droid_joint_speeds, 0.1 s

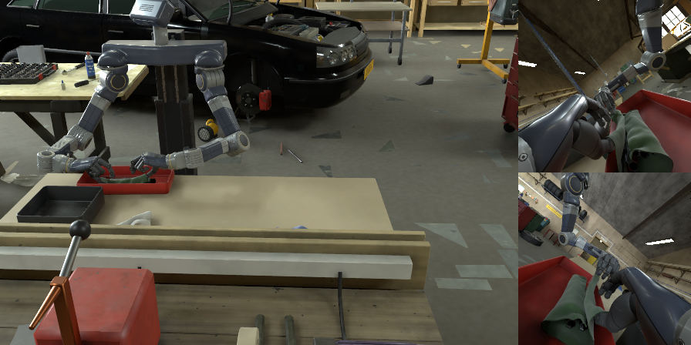R joints 54 40 -56 66 112 -94 -90, 463 -157 886, 0 68 -73, 0 73 68, 28, tips 15 24 124, 23 66 126, 6 67 125, -10 40 66, -21 39 60. L joints 37 35 -63 79 108 -67 -79, 455 -34 903, 0 -68 -73, 0 73 -68, 27, tips 15 -25 124, 24 -67 125, 6 -66 126, -10 -40 66, -21 -39 59. Torso joints 559. Base. Camera 2220 527 1744, -90 -5 -43, -5 100 -1

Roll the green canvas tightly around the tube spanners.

[0.00, 0.00, 0.00, 0.00, 0.00, 0.00, 0.00, 0.80, 0.000, 0.013, 0.000, 0.000, -0.023, 0.000, 0.000, -0.019, 0.000, 0.000, 0.000, 0.000, 0.000, 0.000, 0.000, 0.00, 0.00, 0.00, 0.00, 0.00, 0.00, 0.00, 0.80, 0.000, 0.000, 0.000, 0.000, 0.019, 0.000, 0.000, 0.021, 0.000, 0.000, 0.000, 0.000, 0.000, 0.000, 0.000, 0.000, 0.000, 0.000, 0.00]
